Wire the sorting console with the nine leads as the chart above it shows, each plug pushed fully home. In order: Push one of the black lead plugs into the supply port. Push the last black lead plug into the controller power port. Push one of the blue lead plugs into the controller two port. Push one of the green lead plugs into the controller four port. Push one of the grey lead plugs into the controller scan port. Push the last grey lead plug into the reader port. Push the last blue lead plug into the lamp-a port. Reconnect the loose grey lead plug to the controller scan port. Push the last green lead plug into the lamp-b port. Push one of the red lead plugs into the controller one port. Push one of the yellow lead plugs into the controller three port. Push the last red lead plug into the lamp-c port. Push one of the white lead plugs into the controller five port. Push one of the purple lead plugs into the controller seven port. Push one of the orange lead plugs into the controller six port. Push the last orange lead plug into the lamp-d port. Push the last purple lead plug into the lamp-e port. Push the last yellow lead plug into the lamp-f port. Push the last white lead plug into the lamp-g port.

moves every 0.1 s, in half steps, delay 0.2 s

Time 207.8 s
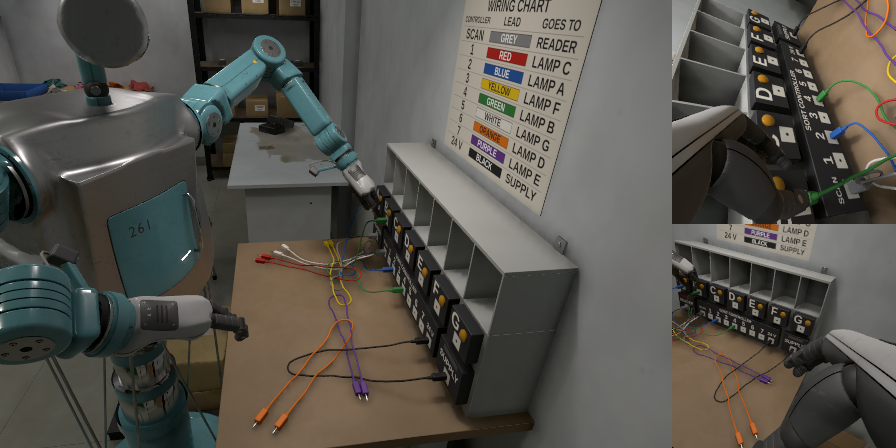C527 R454599359494585552597492524096t515488623i521606624m504606625e366563303 L528624516538589525444501583014t516473624i515432625m506456569e453531553

L493504479509438491500m500500502
L487506481510438492500m500500502
L479508488511436494500m500500502
L470510491511436496500m500500502
L463512491511438496500m500500502
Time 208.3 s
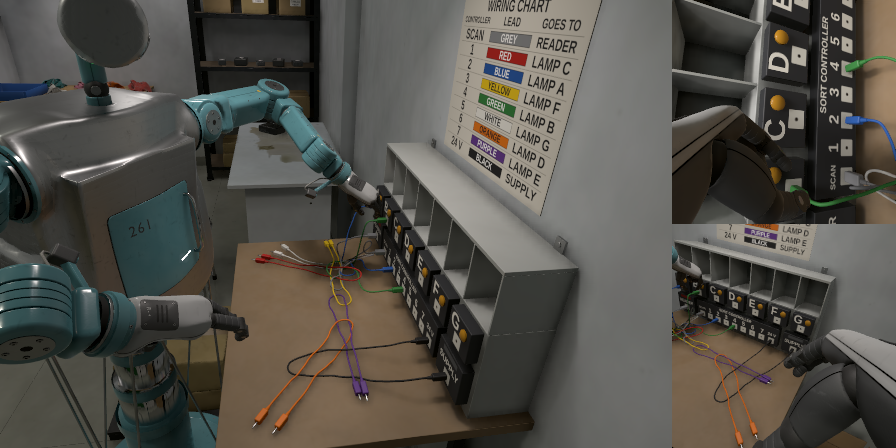C527 R454599359494585552597492524096t515488623i521606624m504606625e366563303 L526624511523584548409502540014t515474624i515432625m506457572e455559558

L470512493510456499500
L480508498506476500500
L486506503504486501500
L488506502504490501500
L487506500503490501500
